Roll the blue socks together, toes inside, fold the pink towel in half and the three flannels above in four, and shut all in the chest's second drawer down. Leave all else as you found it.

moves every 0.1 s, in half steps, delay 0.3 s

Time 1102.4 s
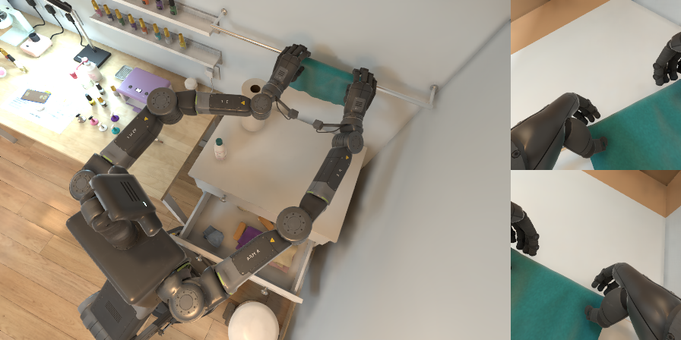C565 R586662409517533593514406531035t515523624i521572625m504574625r487571622l472574610e535680292 L547662427559534574486594468035t515479624i521429626m504429626r488428622l472427609e435674385

R494498498t500501500i500499500m500499500r500499500l500498500 Li500505499r500506500
Rt500503500i500498500m500498500r500497500l500497500 Lt500496499m500502500r500504500l500504500
Rt500502500i500498500m500498500 Lt500499500m500502500r500504500l500503500
Rr500496500 Lt500501500
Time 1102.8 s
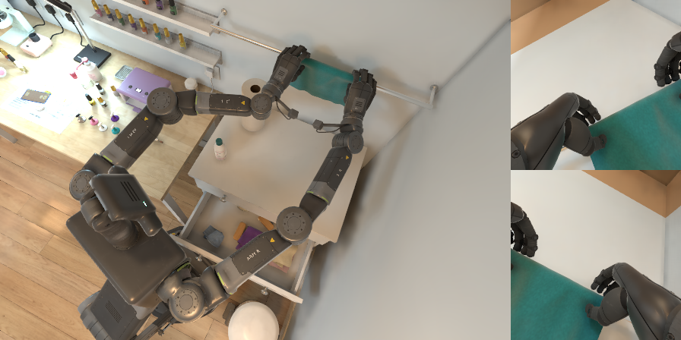C565 R586662409517533593514406531027t515527624i521568625m504570625r487566622l472568610e535680292 L547662427559534574486594468027t515474624i521434625m504433625r488435622l472433609e435674385

Rt500506498i500496499m500497499l500498500 Lt500496499i500503500m500502500r500504499
Rt500509498i499494499m500496500r501497499 L497500500500502500500t501491498i500505499m500503499l501501500
Rt500508498m500497500 Lt501490497i500505499m500504499
Rt500507498m500497499r500496499l500498500 Lt501490498i500505499l500502500
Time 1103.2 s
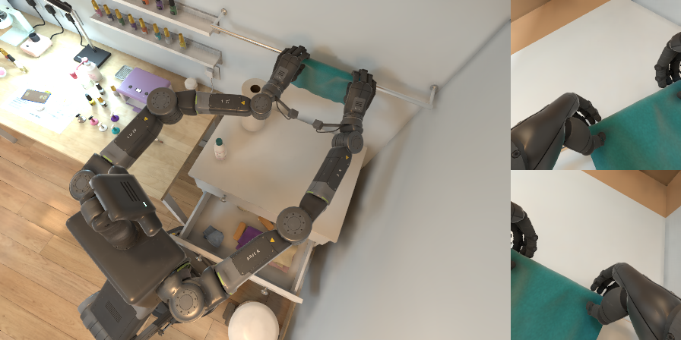C565 R586662409517533593514406531021t516530624i521565625m504567625r487565622l472565610e535680292 L547662427559533574486594469021t515472624i521437624m504435625r487437623l472438609e435674385

Rt501508498i500496499m500497499r500495499l500497500
Li500506499m500504499
Rm500497499 Lt501490497l500501500
Ri500496499m500497499r501496499 Lt501489497i499506498m500505499l500501500
